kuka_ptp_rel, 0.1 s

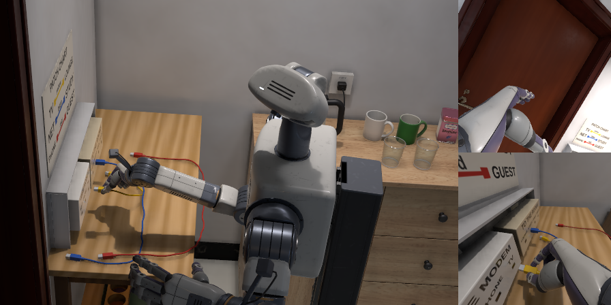R joints 8 16 -3 102 -21 -75 103, 589 -373 92, 63 8 -77, 10 -99 -2, 2, tips 15 34 124, 16 59 125, 7 45 63, -10 41 57, -21 41 52. L joints -1 39 92 135 114 -93 61, 249 392 535, 53 -82 -24, -84 -45 -32, 96, tips 15 12 123, 21 -106 124, 4 -106 125, -13 -107 122, -28 -104 102. Torso joints 790. Camera 80 1331 1421, 7 -83 -55, -99 -13 8

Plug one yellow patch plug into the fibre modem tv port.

R: GRIP(0.5)
R: SET_ring({ring_x -0.1, ring_y 2.1, ring_z -1.0})
